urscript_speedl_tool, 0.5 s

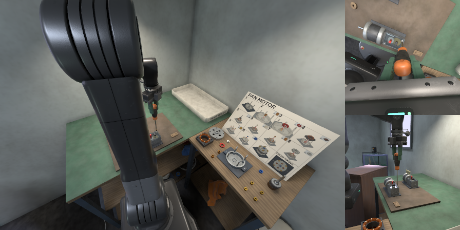R -99 426 534, 0 100 0, 51 0 86, 31. Camera 1528, 0 66 75, 100 0 0

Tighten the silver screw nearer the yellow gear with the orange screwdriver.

speedl(in_tool([0.004, 0.001, 0.000, -0.01, 0.00, -2.23]), a=5)
rq_move(255)
